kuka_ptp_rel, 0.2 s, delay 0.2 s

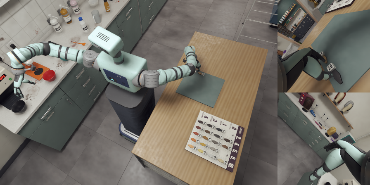R joints 101 88 -54 95 133 -115 71, 439 -345 1429, 0 0 -100, 100 0 0, 81, tips 13 -10 103, 18 89 104, 3 90 105. L joints -56 47 -110 60 94 108 21, -473 411 928, -1 -5 -100, -11 -99 5, 24, tips 13 -14 104, 13 -65 105, 5 -37 62. Torso joints 375. Base. Camera 529 557 2213, -39 -33 -86, -48 87 -12

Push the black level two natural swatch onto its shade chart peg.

L: PTP_REL {A1 0.29, A2 -0.86, A3 0.37, A4 -1.49, A5 0.85, A6 -1.43, A7 0.82}
L: GRIP(11.6)
L: SET_thumb({thumb_x 0.1, thumb_y -3.7, thumb_z -0.2})
L: SET_index({index_x 0.1, index_y 3.9, index_z 0.0})
